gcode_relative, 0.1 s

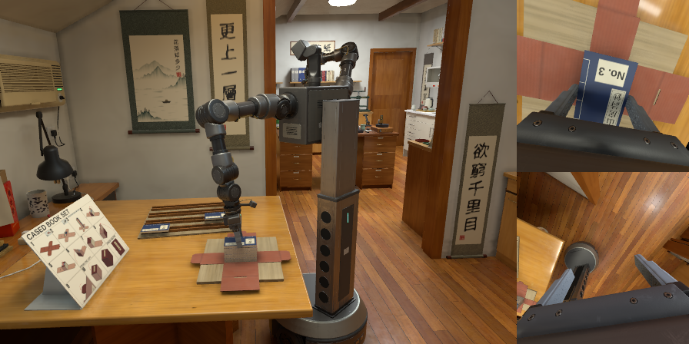R 416 -451 579, 0 0 -100, 0 -100 0, 110. L -57 616 92, -12 -12 -99, -75 67 0, 84. Base. Camera -1046 1444 706, 70 -67 -25, -69 -72 -2

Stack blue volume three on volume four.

T2 G91 G1 X-0.2 Y0.0 Z-0.3 A0.0 B0.0 C0.0 S98.3
